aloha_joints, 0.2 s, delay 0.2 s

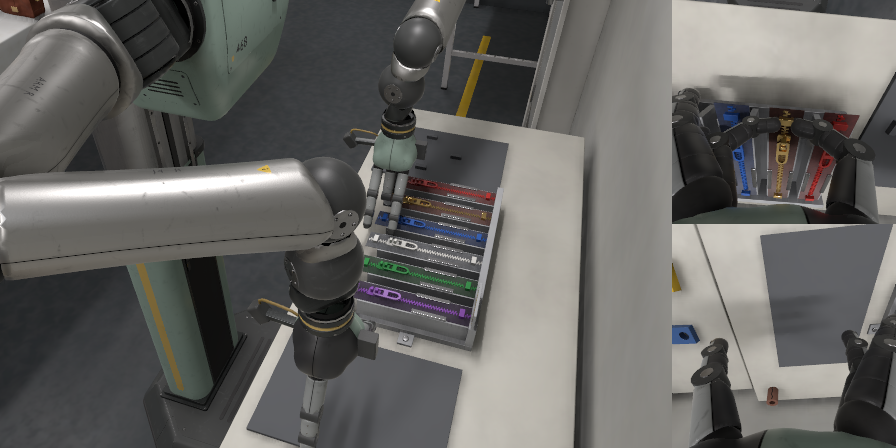R joints 116 78 -127 127 -77 -3 47, 378 -388 122, 1 1 -100, 1 100 1, 126, tips 0 -76 145, 23 102 130, 0 74 147, -23 103 129. L joints 90 25 -114 128 -68 -15 100, 342 86 50, 1 -4 -100, 0 100 -4, 10, tips 0 17 129, 23 -91 137, 0 -11 131, -23 -93 137. Torso joints 804. Base. Camera 511 -760 761, -23 70 -67, 95 31 0
[1.577, 0.438, -1.991, 2.232, -1.192, -0.262, 1.740, 0.08, 0.000, 0.017, 0.129, 0.023, -0.091, 0.137, 0.000, -0.011, 0.131, -0.023, -0.093, 0.137, 2.032, 1.363, -2.216, 2.211, -1.348, -0.044, 0.821, 1.00, 0.000, -0.076, 0.145, 0.023, 0.102, 0.130, 0.000, 0.074, 0.147, -0.023, 0.103, 0.129, 0.804, 0.000, 0.000, 0.000]

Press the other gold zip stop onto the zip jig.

[1.582, 0.438, -1.986, 2.238, -1.197, -0.255, 1.746, 0.10, 0.000, 0.018, 0.129, 0.023, -0.092, 0.137, 0.000, -0.012, 0.131, -0.023, -0.093, 0.137, 2.032, 1.364, -2.216, 2.211, -1.348, -0.044, 0.821, 1.00, 0.000, -0.076, 0.145, 0.023, 0.104, 0.128, 0.000, 0.074, 0.147, -0.023, 0.103, 0.129, 0.804, 0.000, 0.000, 0.000]
